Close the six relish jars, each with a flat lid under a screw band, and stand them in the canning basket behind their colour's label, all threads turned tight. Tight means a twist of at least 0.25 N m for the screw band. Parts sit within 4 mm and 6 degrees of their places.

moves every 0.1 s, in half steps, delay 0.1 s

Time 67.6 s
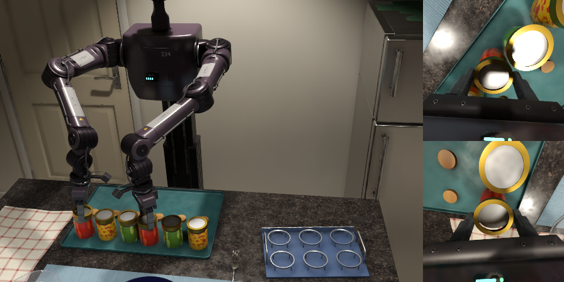C529 R378751573488599499510500400069e362643633 L436753560500600500454500589069e484661612

R496502501501502486500
R500506502503500474500
R502508502502498482500
R504508503
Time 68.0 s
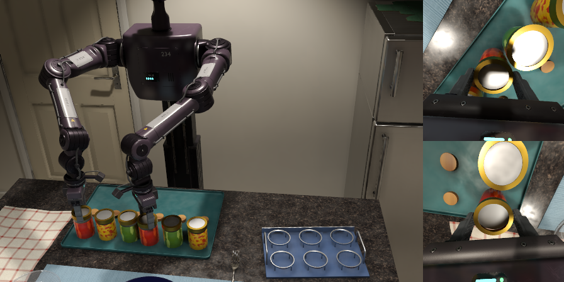C529 R377752572500600500510500400069e358645635 L436753560500600500454500589069e484661612

hold
R504504503
hold
hold
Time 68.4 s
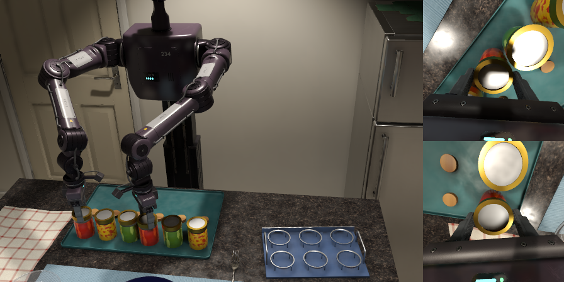C529 R378753572501600499510499400069e358645636 L436753560500600500454500589069e484661612

R501504504502524502500 L504502503498508500500
R501504504502552502500 L504502503500516500500
R502504502500580500500 L504502503500522500500
R502504502500600500500 L504502503498530500500
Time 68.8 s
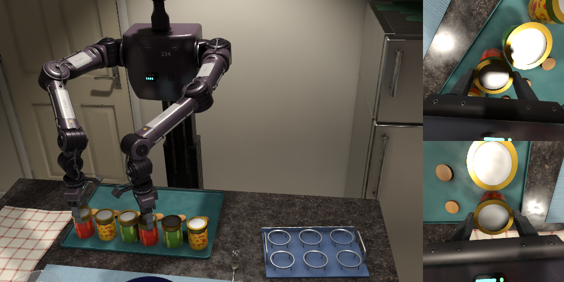C529 R378753572500600500484500401069e357647636 L436753560500600500461499592069e484661612

R502504502500610500500 L504502503498534500500
R502504502500612500500 L504502503498534500500
R500504502500614500500 L504502503498534500500
R499504504502614500500 L504502503498534500500
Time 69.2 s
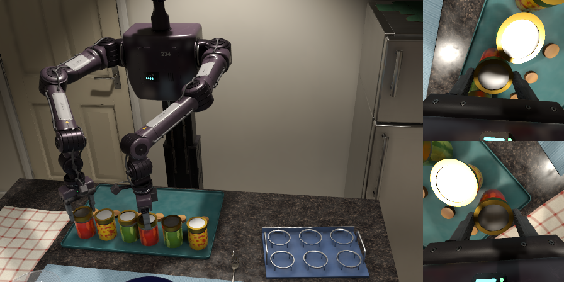C529 R378753572500600499411500454069e355654637 L436753560500600500488500599069e484659611

R499504506502614500500 L504502503498534500500
R499504506502614500500 L504502503498534500500
R499504506500612500500 L504502503498532500500
R501504504500612500500e506510499 L504502503500532500500
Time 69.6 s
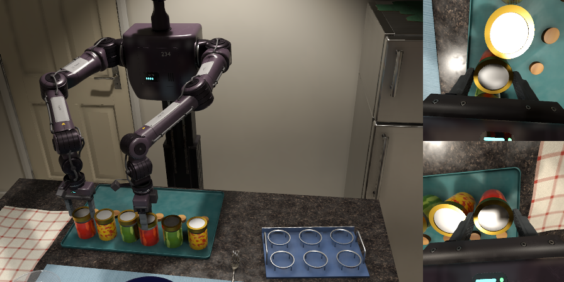C529 R378753572500600499407500536069e354659638 L436753560500600500513500599069e484658611

R501504506500614498500e510502492 L504502503498534500500
R501504504502612500500 L504502503498534500500
R501504504502612500500e511506496 L504502503500534500500
R503504507500612500500e507504493 L504502503500534500500
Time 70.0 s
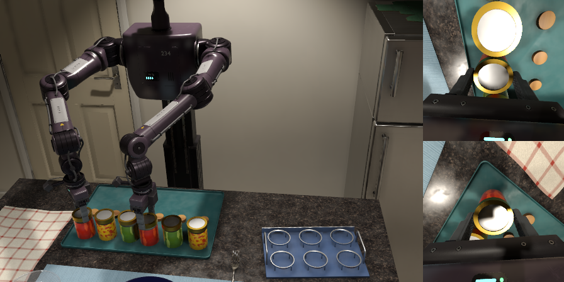C529 R378753572500600500456500590069e354659638 L436753560500600500534500594069e483657611

R501504506500612500500e507502495 L504502503498534500500
R501504504500612500500 L504502503498534500500
R501504504500612500500e509506496 L504502503500532502500
R503504505500612500500e509500496 L504502503500532502500
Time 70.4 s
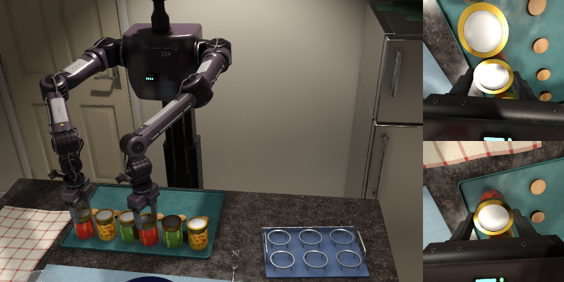C529 R377753572500600500548500588069e354660638 L436753560500600500559500580069e483656611

R503504505500612500500e507502497 L504502503500534500500
R503504505500614500500e507504497 L504502503500534500500
R503504505500614500500e509504494 L504502503500534500500
R503502505500612500500e510504492 L504500503500534500500
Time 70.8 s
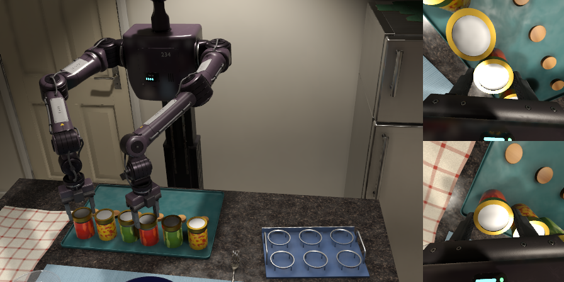C529 R377754572500600500598500521069e354659638 L436753560500600500578499563069e483654611

R504502503500612500500e509504496 L504500503500534500500
R504502503500610500500 L503500505500532502500
R504500503500594500500e509512498 L503500507500526502500
R503500505500572500510 L503498507500520500510
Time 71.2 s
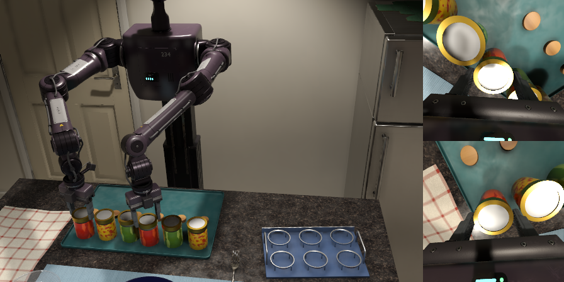C529 R377754572501600500584499446069e354661639 L436753560500600500590500543069e483653611

R503500505500540500506 L503498505500512500506
hold
R502498502500502502500
hold
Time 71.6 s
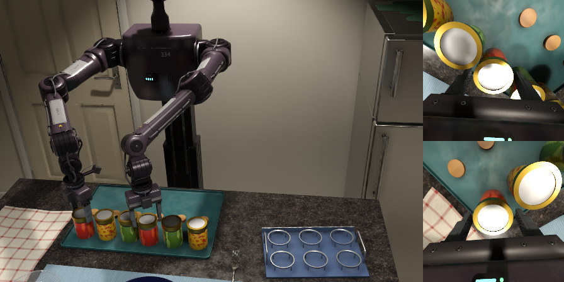C529 R378754572500600500573500432079e354662639 L436753560500600500592500538075e483652611

hold
R503498505
hold
hold
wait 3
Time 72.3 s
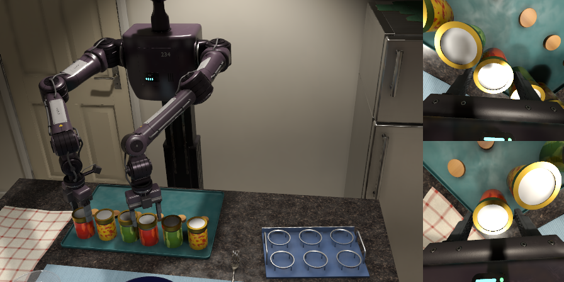C529 R378754572500600500573500432075e354661639 L436753560500600500592500538075e483652611

hold
R503498505 L505500507
hold
L505498505
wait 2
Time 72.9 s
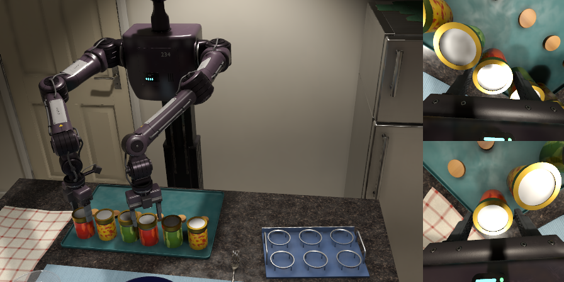C529 R378754573500600500573500432075e353661639 L436753560500600500592500538075e484652611

R501488504 L505488505
R502478502500496500500 L505478505500498500500
R502466500491476502500 L508468512500488500500e505476497
R502460500483452505500 L510462520500476500500e517474495
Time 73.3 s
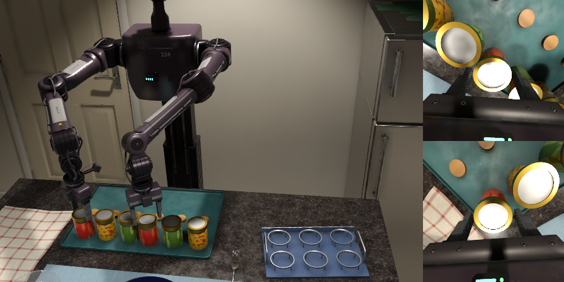C529 R378751572500600499576499434075e351659640 L436750561500600500592500540075e486648610

R500456498476428509500 L517462526500466500500
R503454496470410516500e455468534 L520468535500462500500
R503452496467402522500e454462538 L521474537500460500500
R502458498468404528497e458464536 L521480539500458500507
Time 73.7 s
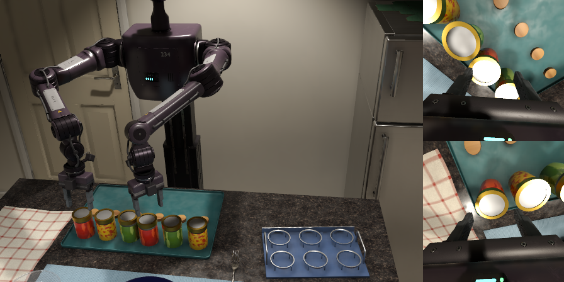C529 R378741571498597478599500488075e340652648 L439742566500600499578500562075e496644609

R502474509468406536500 L522486541500458500500
R502490519467406542500 L522486541502460500500
R504508523468410549500 L522486541502460500500e533494500
R504520521469414555500 L522486541500460500500e530486502
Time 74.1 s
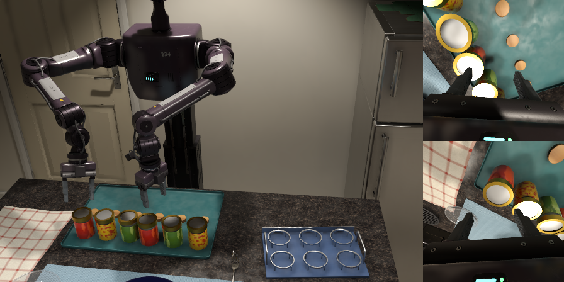C529 R378737573496588452579532552072e331648658 L444739575500600500555500584082e506643608

R502526519470420559500 L523488539500460500500e526486503
R502526519471424562500e491500515 L523488539500460500500e524488503
R502526519472428568500e501498496 L523488539500460500500e526486503
R505524517471434572500e513494478 L521488537500462500500e522488504
